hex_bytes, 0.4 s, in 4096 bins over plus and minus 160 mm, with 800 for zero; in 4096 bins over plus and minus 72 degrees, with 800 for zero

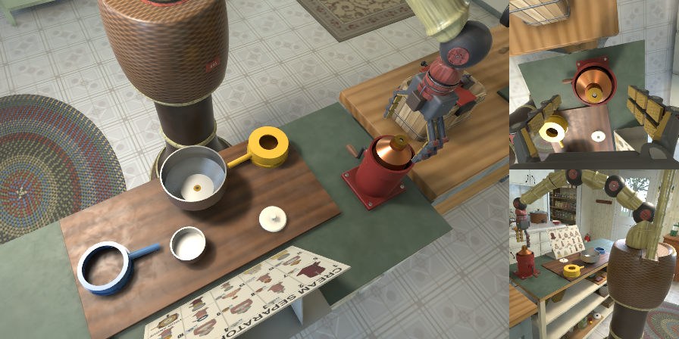R 394 671 521, -1 100 0, 36 0 -93, 130. Base. Camera 907, 2 85 53, 100 -3 0

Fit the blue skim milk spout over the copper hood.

7E08007FB80080380700A800800800
